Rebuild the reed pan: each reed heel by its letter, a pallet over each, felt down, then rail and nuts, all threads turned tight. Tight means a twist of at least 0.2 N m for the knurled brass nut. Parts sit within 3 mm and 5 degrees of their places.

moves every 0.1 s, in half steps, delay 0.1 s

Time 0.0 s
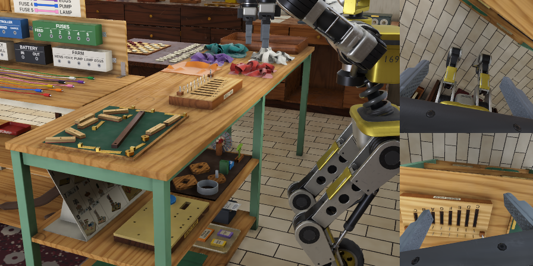C520 R549587738500600500492500400110e612522772 L553574650500600500509500600110e563532580

hold
L500500496
L500500488
L497500466
L494500440
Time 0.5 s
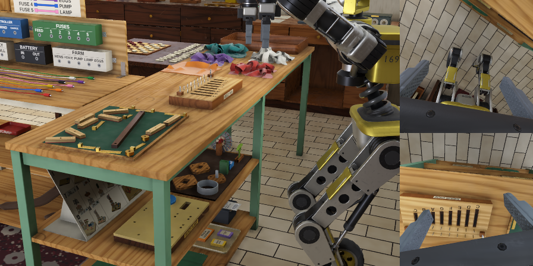C520 R549587738500600500492500400110e612522772 L553574648500600500509500600110e563532579

L494500424
L494500420
L494500436
L497500460
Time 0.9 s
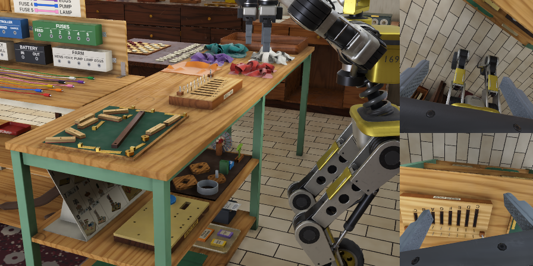C520 R549587738500600500492500400110e612522772 L552574631500600500509500600110e569538564

L498500484
hold
hold
R500502500 L500502500
R500512500e500512500 L500512500e504506500
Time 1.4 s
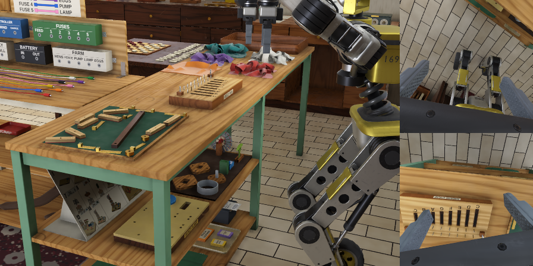C520 R549587738500600500492500400110e612522772 L551574629500600500509500600110e570539562

R500528500e500530500 L500528500e504524500
R500542500e500542500 L500542500e502540500
R500546500e500544500 L500546500e500544500
R500542500e500542500 L500542500e500542500
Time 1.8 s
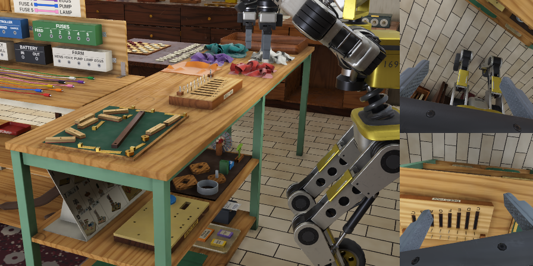C520 R549593738500600500492500400110e612527772 L551580629500600500509500600110e571544562

R500530500e500534500 L500530500e500534500
hold
hold
R500500500
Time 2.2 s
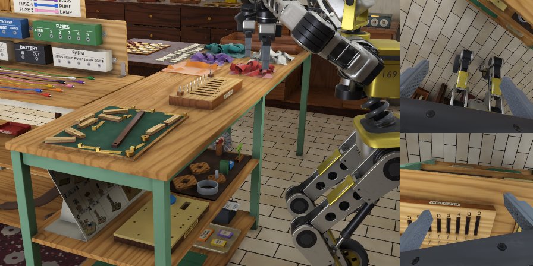C520 R549599738500600500492500400110e612534772 L551586629500600500509500600110e571550562

hold
hold
hold
R500498504500502500500
R496496510498508502500
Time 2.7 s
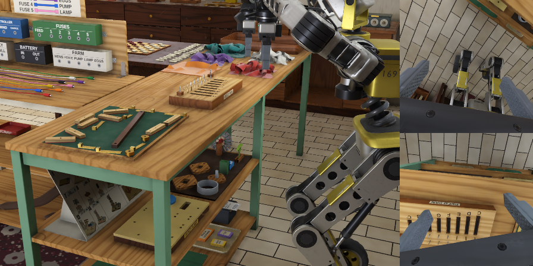C520 R549599738500600500491500400110e612534773 L551586629500600500509500600110e571550562

R495490520498516506500
R493486530496526510500
R491482540496534512500
R491480550492542512500e533524525
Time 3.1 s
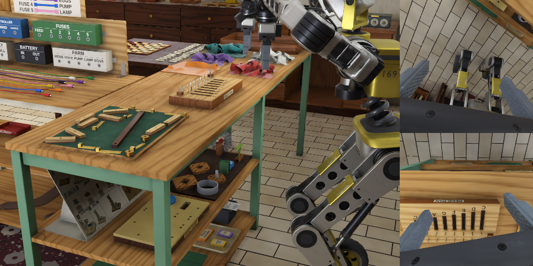C520 R548597743494600498477497403110e617536775 L551586629500600500509500600110e571550562

R492480558490548512500e537534531
R492482566486554514500e541538533
R494482572484562516500e545544533
R496486576480568517500e545552533
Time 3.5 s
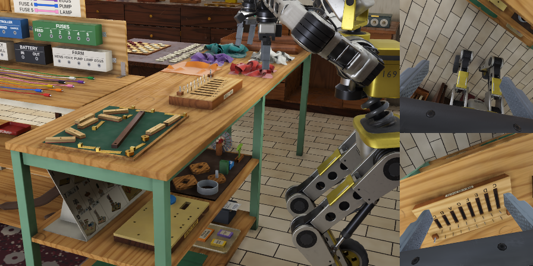C520 R546593754485599495448487415110e623542781 L551586629500600500509500600110e571550562

R498494578474570515500e541562533
R496502578470572513500e535570531
R496512572466574509500e527580529
R492522564460576507500
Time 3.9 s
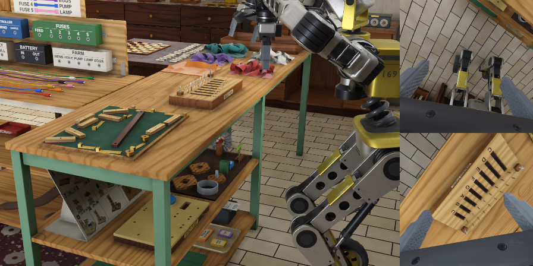C520 R546591771469594488416467456110e632555788 L551586629500600500509500600110e571550562

R486532554456576503500
R475542543452572501500e490596516
R465548525450570497500e474602511
R452550505448566494500e458598503
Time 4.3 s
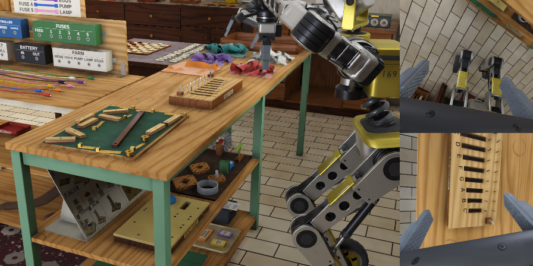C520 R541599783456587477412462527110e632581793 L551586629500600500509500600110e571550562

R442548486448560488500e444590494
R427544464450554485500e428580486
R418540444451550481500e415572477
R414532425455546477500e407558469
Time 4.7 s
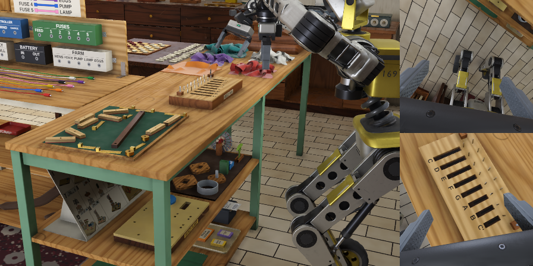C520 R528609779451580465431489572110e617598790 L551586629500600500509500600110e571550562

R411526409461540473500e401540461
R413524395467536471500e395526453
R419524384475534467500e398514447
R428526378485532464500e402502441
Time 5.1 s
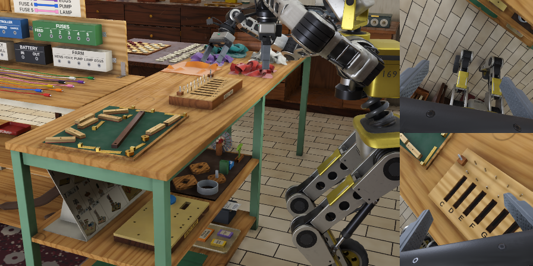C520 R509615758457579457456524587110e594605780 L551586629500600500509500600110e571550562

R438526376495530464500e408490437
R448526379503530468500e414484433
R459522387511530472500e422478430
R467516397515530476500e432470432
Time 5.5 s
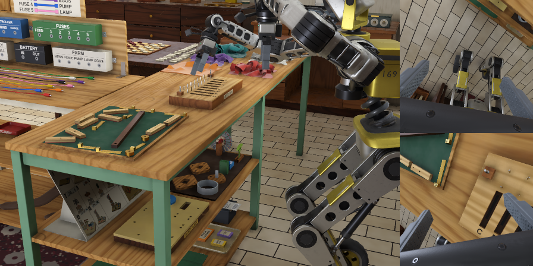C520 R497620735468587462481534592110e579603769 L551586629500600500509500600110e571550562

R473508407520530483500e438466432
R476502417522530489500e450466433
R480496429522528495500e458468437
R484492440522526499500e466466443
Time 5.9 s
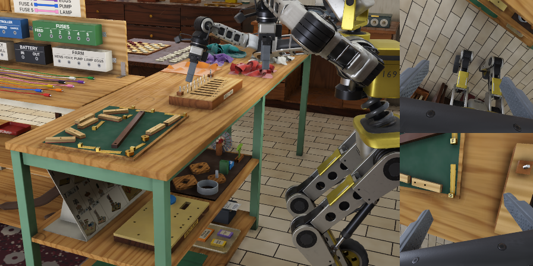C520 R490622712474595484509519598110e564594751 L551586629500600500509500600110e571550562

R487488450520524503500e472468449
R489486458518520505500e477470453
R491486466516518506500e483474458
R491486474512514506500e487476466
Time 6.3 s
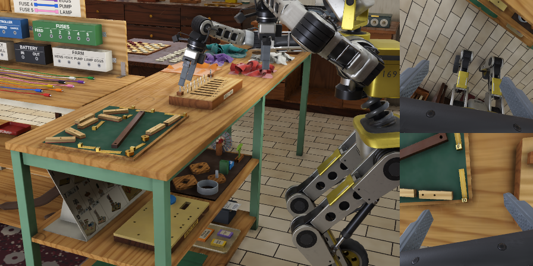C520 R488620703471596500524507597110e560589743 L551586629500600500509500600110e571550562

R493490482510510506500
R496494488506506506500
R498496494502504504500
R500498498
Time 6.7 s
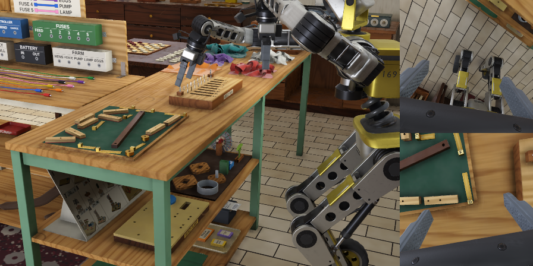C520 R487618698467594511532500595110e558585737 L551586629500600500509500600110e571550562

hold
hold
R500504500502500498500
R500510500502500498460
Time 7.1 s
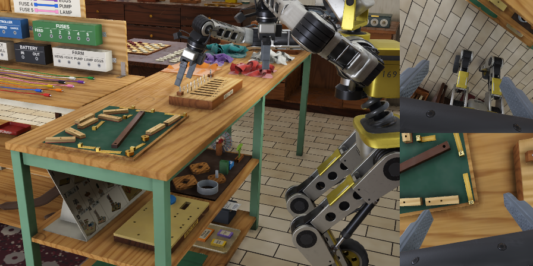C520 R487618698468594511532500595110e558585737 L551586629500600500509500600110e571550562

R500524500500500500460
R500540502500500500460
R500554502500500500460
R500560500500500500466
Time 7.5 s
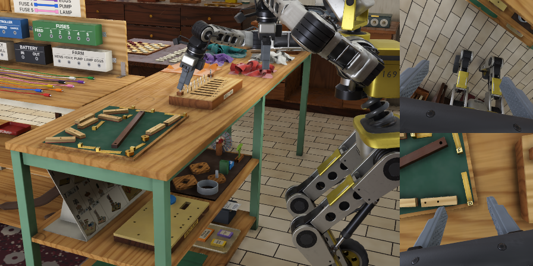C520 R487624698468594512532499595047e558588737 L551586629500600500509500600110e571550562

R500556500
R500546500
R502530500
R500514500
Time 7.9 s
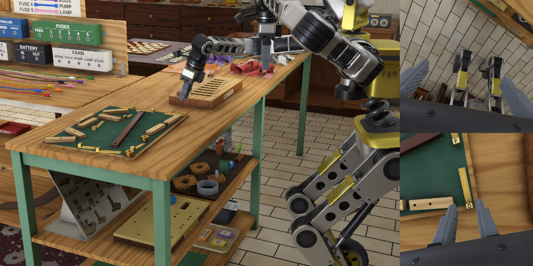C520 R487635698468594512533499595028e559594738 L551586629500600500509500600110e571550562

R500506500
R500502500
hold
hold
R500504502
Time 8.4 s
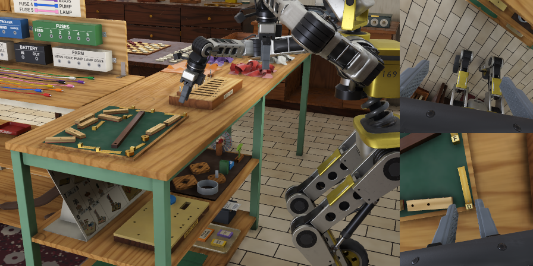C520 R487636698468594512532500595028e559594738 L551586629500600500509500600110e571550562

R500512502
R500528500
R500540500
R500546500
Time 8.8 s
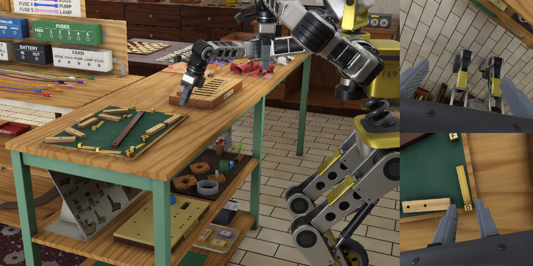C520 R487641699468594512532499595028e560597738 L551586629500600500509500600110e571550562

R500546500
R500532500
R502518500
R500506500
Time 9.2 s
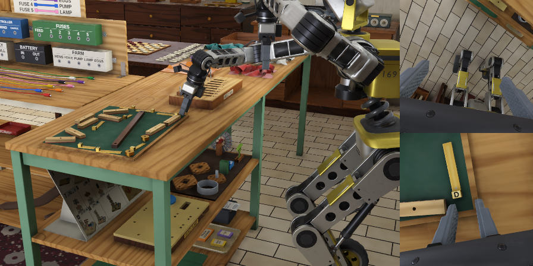C520 R487649699468594512532499595028e560600738 L551586629500600500509500600110e571550562

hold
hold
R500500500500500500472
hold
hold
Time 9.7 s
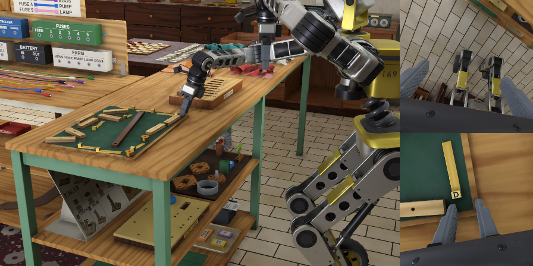C520 R487649699468594512532499595026e560600738 L551586629500600500509500600110e571550562

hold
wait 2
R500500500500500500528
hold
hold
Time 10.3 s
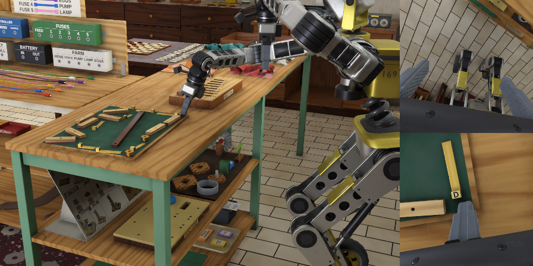C520 R487649699468594512532499595009e560600738 L551586629500600500509500600110e571550562

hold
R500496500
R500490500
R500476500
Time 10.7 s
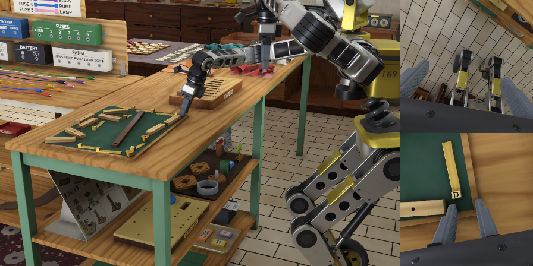C520 R487648699468594512532499595028e560600738 L551586629500600500509500600110e571550562

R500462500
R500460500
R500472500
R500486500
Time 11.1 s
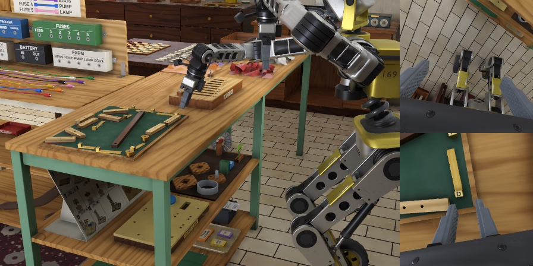C520 R487641699468594512532500595028e560597738 L551586629500600500509500600110e571550562

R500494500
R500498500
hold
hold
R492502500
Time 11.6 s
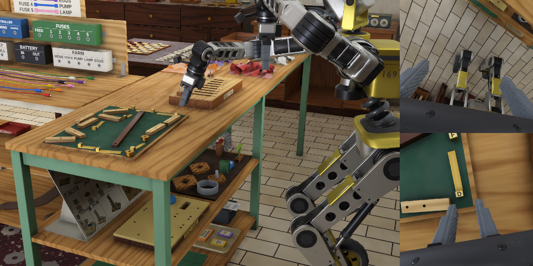C520 R487640699468594512532499595028e560596738 L551586629500600500509500600110e571550562

R480500501498500500500
R466500499498502500500
R458500499
R470500499500502502500
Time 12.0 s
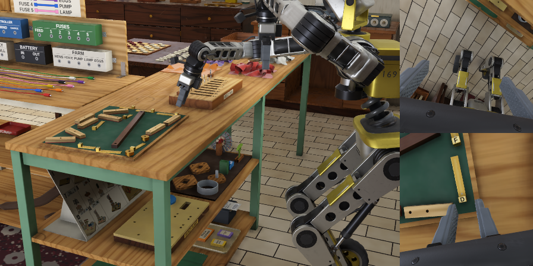C520 R482640699468594511533500594028e558594732 L551586629500600500509500600110e571550562

R486500500
R494500502
hold
R500500500
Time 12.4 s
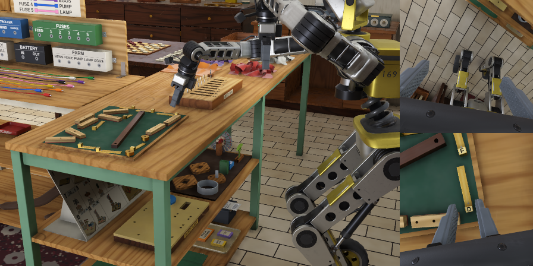C520 R478640699468594511534500594028e557594730 L551586629500600500509500600110e571550562

hold
hold
hold
R500504500
R500508500
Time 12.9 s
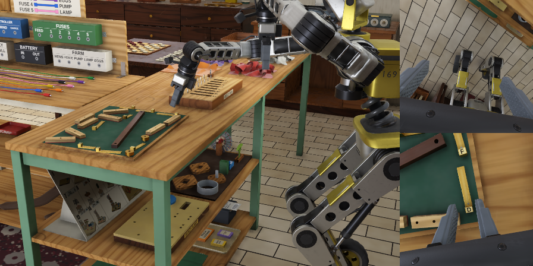C520 R478640699467594511534501594028e557594731 L551586629500600500509500600110e571550562

R500518500
R500528500
R500534500
R500532500
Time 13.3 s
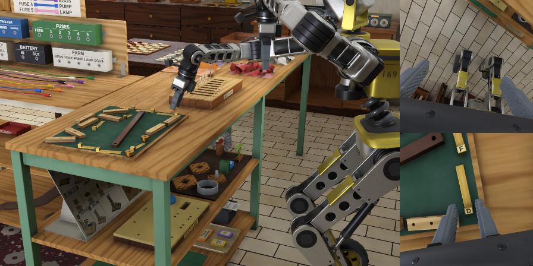C520 R478645699468594511534501594028e558596730 L551586629500600500509500600110e571550562

R500522500
R500512500
R500504500
hold
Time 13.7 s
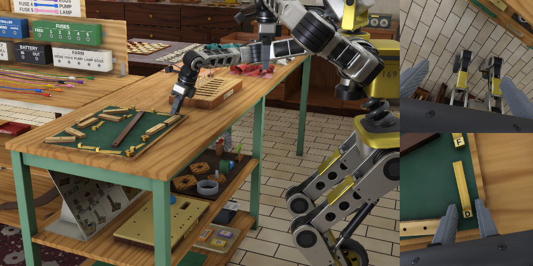C520 R478649699467594511534501594028e558598730 L551586629500600500509500600110e571550562

R500500500502500500472
hold
R500498500
hold
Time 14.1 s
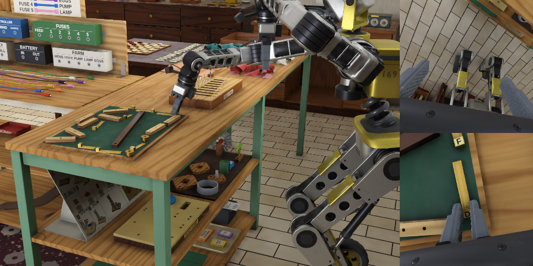C520 R478649699468594512534500594013e558598729 L551586629500600500509500600110e571550562

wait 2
R500492500
R502482504
R508458514
R519436525
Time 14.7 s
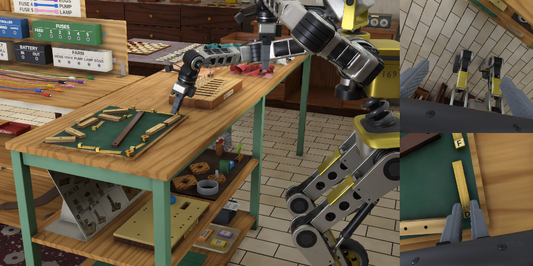C520 R479647699467594512534500594013e558597730 L551586629500600500509500600110e571550562

R535424549498502498500
R550426573498504498500
R563446592500504498500
R573470604500504498500
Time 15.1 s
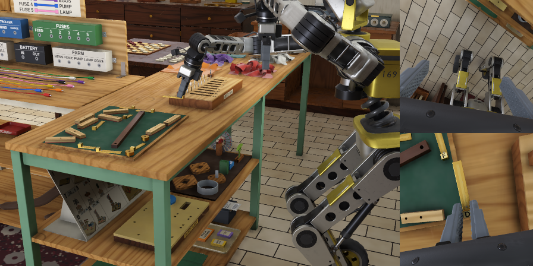C520 R485632709468594512535500594013e561592744 L551586629500600500509500600110e571550562

R579490610500504498500
R577500610500506498500
R573512602
R565520590500504500500
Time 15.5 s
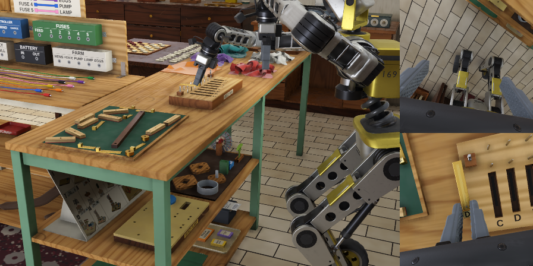C520 R501628732468594513538500593013e575593767 L551586629500600500509500600110e571550562

R550528569
R533530545500502498500
R517524524
R506514510
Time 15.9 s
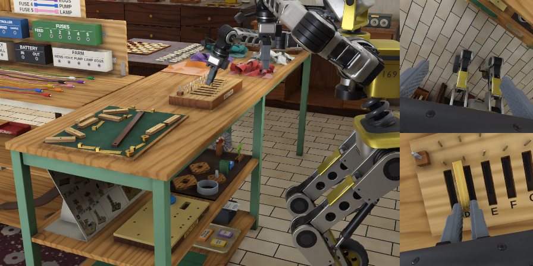C520 R513634747469594513540500592013e589595780 L551586629500600500509500600110e571550562

hold
hold
hold
R500504500
R500510500
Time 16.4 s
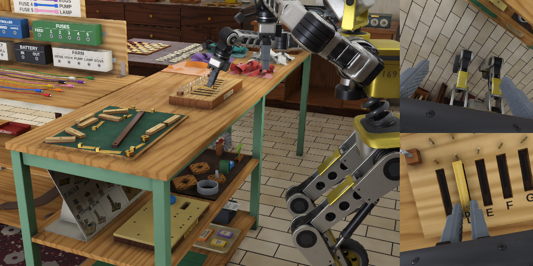C520 R513635748469594513540500592013e590595780 L551586629500600500509500600110e571550562

R500518500
R500520500
R500518500
R500514500
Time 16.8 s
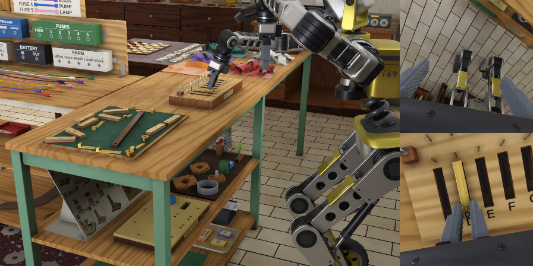C520 R513638748469594513540500592013e590596780 L551586629500600500509500600110e571550562

R500510500
R500508500
R500506500
R500506500
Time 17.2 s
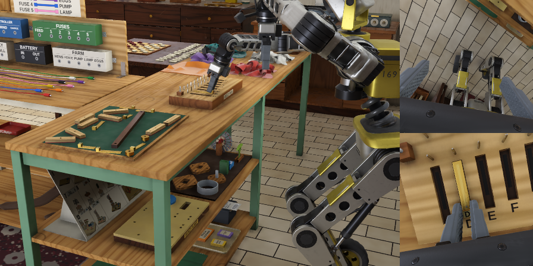C520 R513641748469594513540500592013e590597780 L551586629500600500509500600110e571550562

R500504500
hold
hold
R500500500500500500510
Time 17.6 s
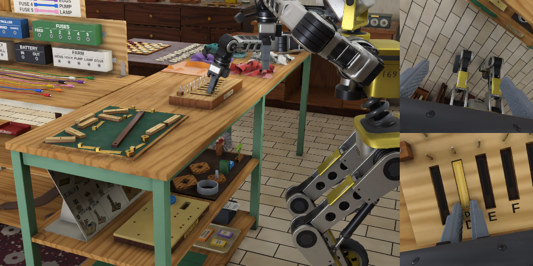C520 R513642748469594514540500592013e590598780 L551586629500600500509500600110e571550562

R500500500500500500509
hold
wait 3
R500494500
R500486500
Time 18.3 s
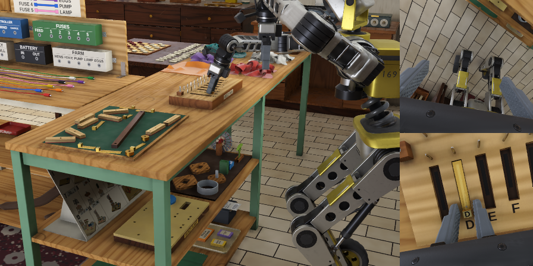C520 R513642748469594514540500592022e590597780 L551586629500600500509500600110e571550562

R500464500
R500444500
R500436500
R500440500
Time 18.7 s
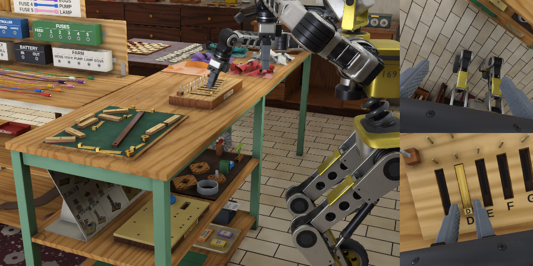C520 R513635748469594514540500592022e590595780 L551586629500600500509500600110e571550562

R500458500
R500476500
hold
R500498500
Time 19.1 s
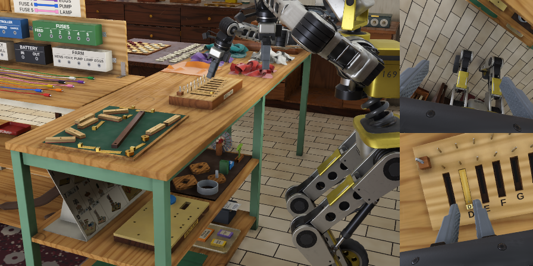C520 R513625748469594513540500592022e588592779 L551586629500600500509500600110e571550562

hold
hold
B500500503
B500500511
B500500522
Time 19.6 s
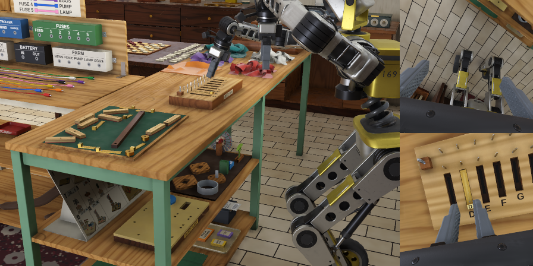C520 R513625747469594513539500592022e588592779 L552586629500600500508500600110e571550562

R500500498 B500500534
R498500498 L500500498 B500500545
B500500555
R500498498 B500500563
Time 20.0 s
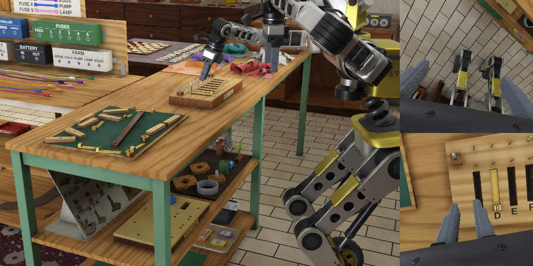C520 R504625733467594510529500596022e577592774 L556586619500600500497500600110e581550556

R500498498 B500500570
B500500575
B500500578
R500500500 L502500500 B500500579
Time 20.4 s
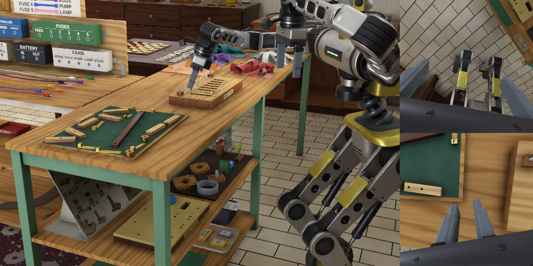C520 R490625698466594502505500600022e549592754 L569586601500600500473500596110e610550545

R500500500500498500500 B500500578
B500500575
L500500500 B500500570
B500500564
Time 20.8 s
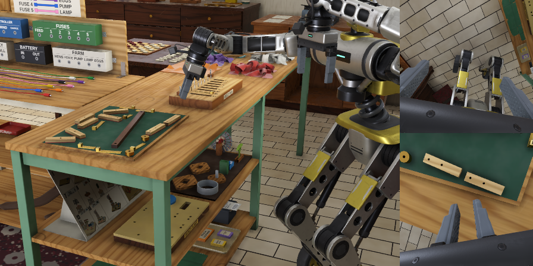C520 R486625664467594494481500598022e531592731 L584586587500600500452500588110e638550542

B500500557
B500500548
R500500502 B500500537
L498500500 B500500525
